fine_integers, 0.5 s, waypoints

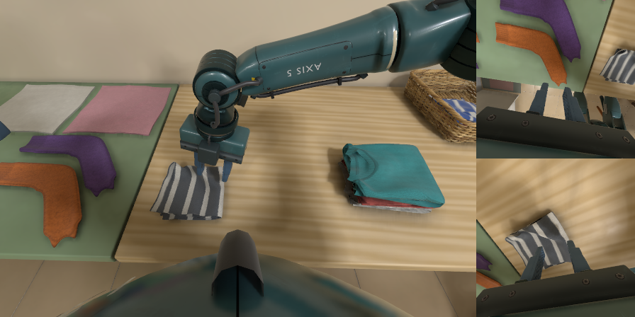R 396 51 68, 3 12 -99, -23 -96 -12, 43. L 360 372 213, -1 1 -100, -9 -100 -1, 28. Base. Head 0 48. Camera 108 0 429, 67 0 -74, 0 -100 0
39595,5101,6793,-29979,3579,-201,4267,36023,37157,21313,-31279,1473,185,2840,0,0,0,-15,8394

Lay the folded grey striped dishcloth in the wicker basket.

39242,3841,5775,-30101,434,1,3967,36039,37125,21309,-31276,1471,189,2840,1,-2,0,-14,8392
